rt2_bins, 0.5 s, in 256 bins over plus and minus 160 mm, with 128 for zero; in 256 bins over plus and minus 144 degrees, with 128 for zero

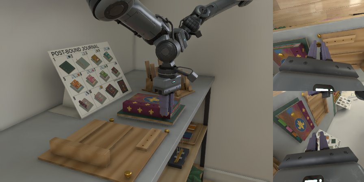R 337 -145 1061, 30 79 -54, 16 52 84, 13. L 254 107 905, 0 0 -100, 34 94 0, 16. Base. Camera 23 872 1220, 39 -87 -29, -91 -41 -1

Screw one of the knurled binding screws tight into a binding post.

0 128 128 128 128 128 128 219 148 61 143 128 128 120 227 128 128 128
